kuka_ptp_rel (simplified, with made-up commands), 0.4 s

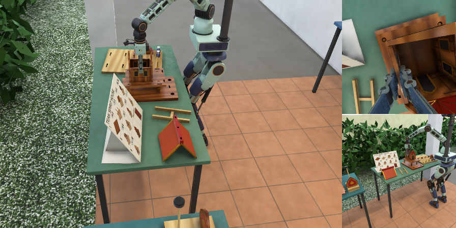R joints -50 47 -19 77 16 59 30, 493 370 936, 0 0 -100, -3 -100 0, 7. Torso joints 374. Base. Camera 590 1979 1903, -14 -76 -63, -99 15 4

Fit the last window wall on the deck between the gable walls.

PTP_REL {A1 0.18, A2 0.82, A3 0.24, A4 -0.10, A5 0.14, A6 -0.69, A7 -0.07}
GRIP(0.0)
